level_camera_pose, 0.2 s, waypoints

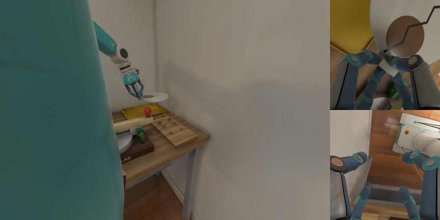R 314 129 21, 0 100 1, -100 0 5, 71, tips 0 -42 123, 41 0 123, 0 42 123, -42 0 123. L -151 166 611, 30 94 16, 83 -34 45, 6, tips 0 13 122, 18 0 121, 0 -7 122, -20 0 122. Base. Head 60 23. Camera 343, 0 39 92, 100 0 0
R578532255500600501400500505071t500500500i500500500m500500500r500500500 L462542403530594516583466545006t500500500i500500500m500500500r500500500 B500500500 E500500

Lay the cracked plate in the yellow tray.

R579532255500600501400500504071 L456550410527594520575466557000t500465465i456498453m500541452r545499452
